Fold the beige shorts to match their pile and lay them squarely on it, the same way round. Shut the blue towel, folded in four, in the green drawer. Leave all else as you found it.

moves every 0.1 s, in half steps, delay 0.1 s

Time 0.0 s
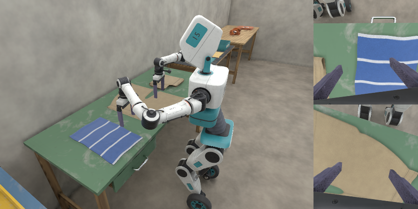C531 R501688599500600500459500409128e553628652 L448686506500600500459500409128e489641447

hold
R502498505
R506496515
R511492531501502503500
R516488550503502504500
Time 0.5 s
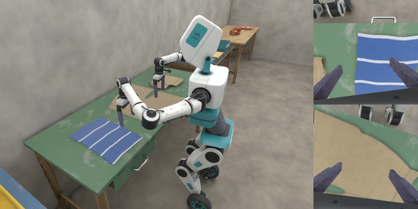C531 R501688601500600500459500409128e554628653 L448686506500600500459500409128e489641447

R521482566503502504500
R523480574503504504500
R525478580503504504500
R526478582503504504500
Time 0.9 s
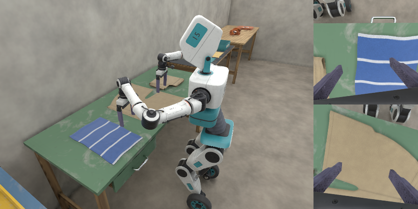C531 R506684616496600502456500410128e564627661 L448686506500600500459500409128e489641447

R527478583503504504500
R526478582504504505500
R526478582504504505500e559498521
R527478581503504504500e563494518
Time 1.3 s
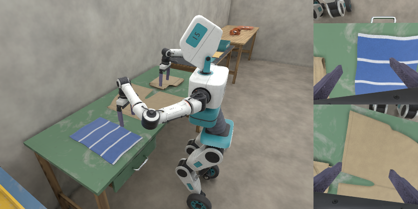C531 R512679635492600504454500411128e579628669 L448686506500600500459500409128e489641447

R527480581503504504500e556502515
R527480581504504505500e551506512
R526478582504504505500
R526476582
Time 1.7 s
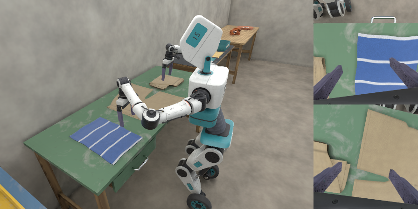C531 R518674653489599506451500413128e592629672 L448685506500600500459500409128e489641447

R527478581503504504500
R526480582504504505500
R526478582504504505500
R527478581504504505500
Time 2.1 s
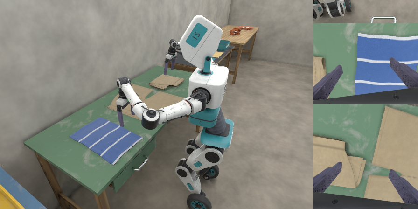C531 R524669672486599508449500414128e602630674 L448686506500600500459500409128e489641447

R524480577504504505500
R522482569503504504500
R517486553
R511492531504502502500
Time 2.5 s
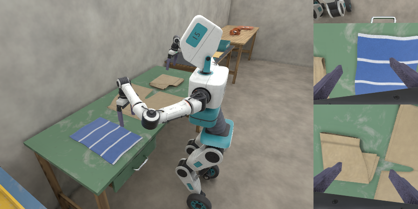C531 R529665688483598510447499415128e608631674 L448686506500600500459500409128e489641447

R505496516
hold
hold
hold
B505500500
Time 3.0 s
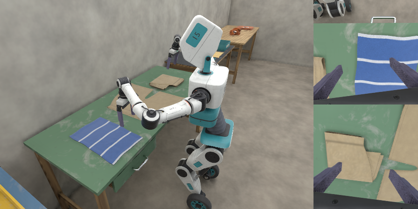C531 R530664691482598511447500416128e609631674 L448686506500600500459500409128e489641447

B517500500
B532500500
B545500500
B551500500
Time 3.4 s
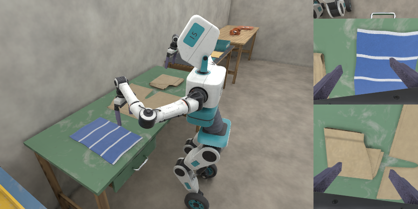C531 R524664694482598512446500416128e602631677 L442685509499600500459500409128e482641450

B550500500
B543500500
B531500500
B515500500
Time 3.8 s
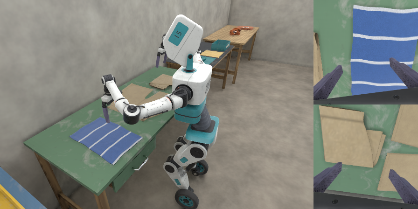C531 R505664702482598511446500416128e582631686 L424686517500600500459500409128e462641459

hold
hold
hold
hold
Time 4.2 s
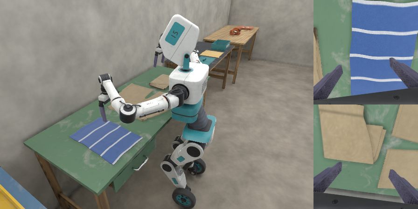C531 R500664704482598511446500416128e579631687 L419685520500600500459500409128e459641461

hold
hold
R493504501500500500460 L497502510500500500460
R481512501501500503460 L495506522501502503460
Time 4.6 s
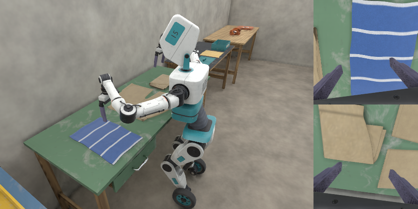C531 R500664704482598511446500416128e579631687 L419685520500600500459500409128e459641460

R463522500503500504460 L490510540503502504460
R450528500504500505500 L485512558503502506500
R435536503505500507460 L480516574504504509500
R427542504506500510460 L480518583504504509460
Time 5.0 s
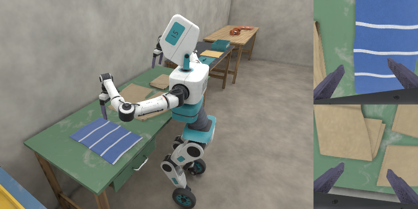C531 R493668704480597513446500416105e575632687 L416687528497600501458500409107e456642466

R427542504506500510464 L479518584506504510462
R426542503506500510500 L476520585506504510500
R426542503506500510500 L477520583506504510500
R426542503506498510500 L479520584506504510500
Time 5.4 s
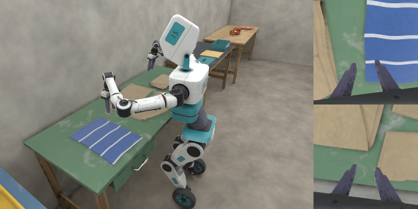C531 R479676705475595516446500416051e566634687 L412691545491600505455500411050e451643479

R426540503506498510500 L478518586506504510500
R426540503506500510500 L478518586506504510500
R426542503506500510500 L477518583506504510500
R426542503506500510500 L477518583506504510500
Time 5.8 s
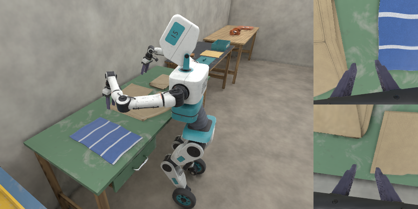C531 R460687706467592521447500415051e556637685 L407696566484598509452500412050e448645493

R425540504506500510500e448512483 L478518586506504510500
R425540504506500510500e447514480 L478518586506504510500
R426542503507500508500e445518475 L478516586506504510500
R427540501507500508500 L477516583506504510500
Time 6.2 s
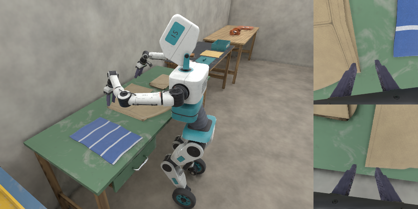C531 R443696706461589524447500415051e544640681 L402700585478597513450500414050e448646509

R433536502506500510500 L479516575506504510500
R443530503504500509500 L483512564505504507500
R460520503503500506500 L487508545503502506500
R476510503 L490504526
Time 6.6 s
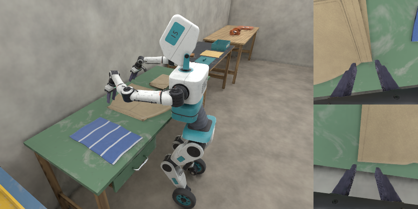C531 R428705707456586527447500415051e532645675 L398704602473595517447500415050e452647525

R490506501 L496502511
hold
L500500500502500501500
hold
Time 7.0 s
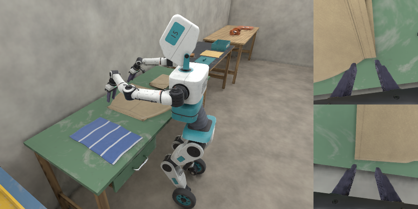C531 R425707707455585528447500415051e529646673 L397705606471594518447500415050e453647529

hold
R499504502 L499506502
R497510501 L499514502
R496522500 L498528504
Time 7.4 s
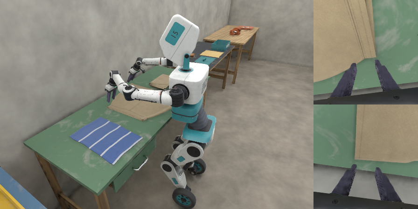C531 R425707707455585528447500415051e529646673 L396705606471594518447500415050e453647528

R495532502 L497540505
R494536503502500501500 L496544507
R496534503 L496540507
R496524503 L497530505
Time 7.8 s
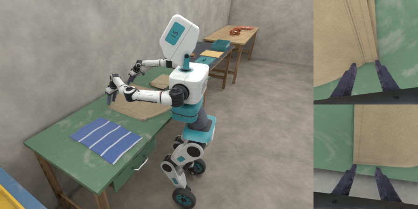C531 R424713707455585528447500415051e527649671 L396713607471594518447500415050e454650530

R497514501 L497518501
R498506499 L499508502
hold
hold
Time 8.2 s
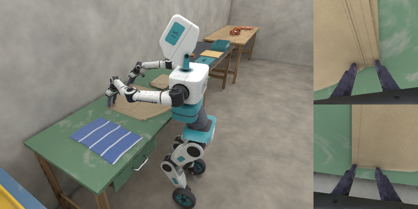C531 R423717708455585528447500415051e526651670 L395718607471594518447500415050e455652532

hold
hold
R499502502 L498502499
L498506499
R497504501 L499508502
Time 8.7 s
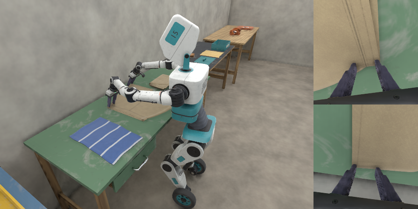C531 R423717708455585529447500415051e526651670 L395718607471594518447500415050e455653532

R496506503 L499506502
L499506502
R497504501 L497506501
R497504501
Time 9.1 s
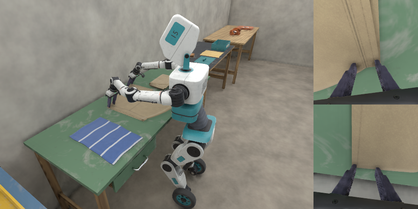C531 R423718708455584529447500415051e525652669 L395719608471594518447500415050e456653533

R497506501
R497506501
R497506501 L497506501
hold
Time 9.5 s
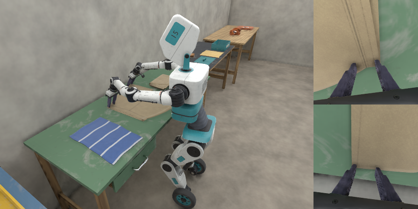C531 R423718708455584529447500415051e525652668 L395719608471594518447500415050e456653533

R499506502
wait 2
R497508501500500500490 L499508502500500500490
R496508498500500500490 L501506503500500500490
R497508496498500499490 L502506505501500498490
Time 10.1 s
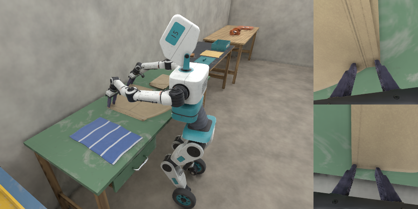C531 R422718708455584529447500415051e524652668 L395719608471594518447500415050e456653533

R496508495 L502508505501500498490
R497508496501502498493 L503508506501502498494
R496510495 L503508506
R496510495498500499500 L503508506500500500493
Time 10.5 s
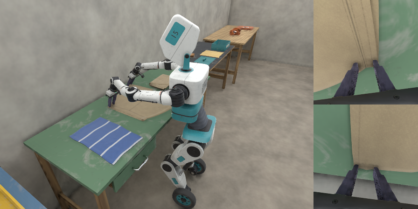C531 R422718708455584529446501416041e523652667 L395719609471594518447500416040e456653534

L502508505500500500504
hold
L501508503501500498500
hold
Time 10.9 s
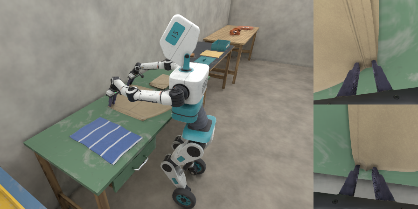C531 R421718707455584529446500416034e523652667 L395719609470594518446499416033e457653534

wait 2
R498510499500500500490 L503508504501500498490
R497510496500500500490 L503508506501500498490
R497510496498500499490 L503508506501500498490
R497510496498500499493 L503508506
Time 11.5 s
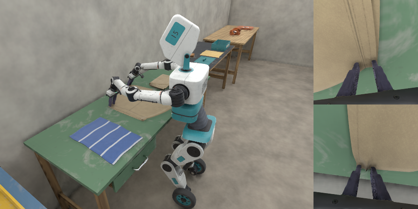C531 R421718707455584529446500416026e523652667 L396719609471594518447500415034e457653535

R496510495 L503508506500500500492
R497510494 L503508506
L503508506501500498500
R499510497
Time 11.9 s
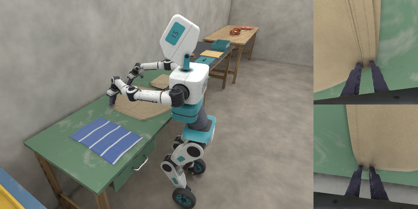C531 R420718706455584529446500416019e522652666 L396719610470594518447499415020e457653535

hold
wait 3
R499512497499500497490 L501510503501500498491
R497512496499500497490 L503510504501500498491
R497512494498500499490 L503510506501500498491
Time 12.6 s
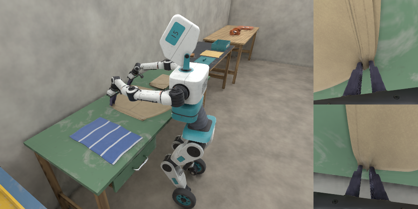C531 R420718706455584529446501416019e522652666 L396719611471594518447500415019e457653536

R497512494 L503510506
R497512496498500499495 L503510506500500500491
R496512495 L503510506498500499494
L503510506499500497494
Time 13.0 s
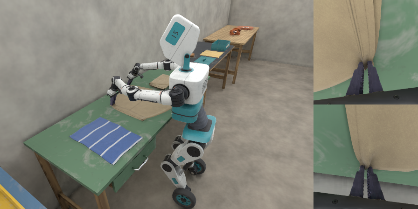C531 R420718705455584529446500416009e522652666 L397719611470594518447500415011e457653536

R497514496 L504510505501500498494
hold
L500512500
hold
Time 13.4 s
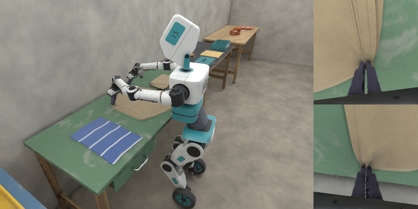C531 R419718705455584529446500416004e521652665 L397718612470594518447500415007e458653537

hold
hold
R502506496 L500508500
R506498494 L503502499
R510480494500498500500 L506490497502500501500
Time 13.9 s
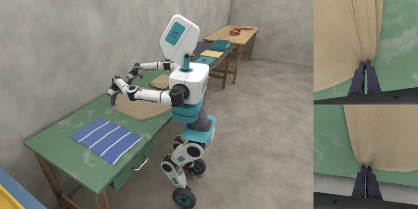C531 R419718704455584529446500416004e521652666 L397718612470594518447500415007e458652537

R515458492 L508478493503500504500
R521444486501500503500 L510468490504500505490
R525442484 L513462489504500505500
R526442485501500503500 L515462490504500505500
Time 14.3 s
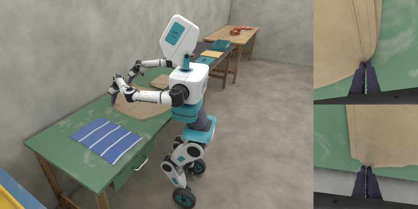C531 R423709702454583530447500415004e528648672 L399713611468592521447500415006e454651530

R529442484 L516462488504500505500
R531444481 L518464487503500506500
R532444479499500502500 L521466486503500506500
R534446480501500503500 L522468485503500506500
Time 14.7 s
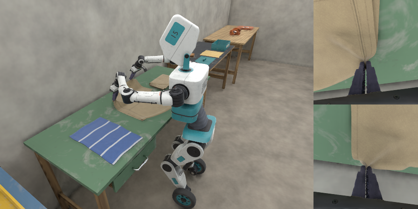C531 R430696698452583530447500415004e536642677 L404704608463590524447501415005e451649521

R536448481 L523468483503500506500
R537448479502500501500 L523472483503500506500
R538450477503500504500 L525474484503500506500
R538454475 L527474483504500505500
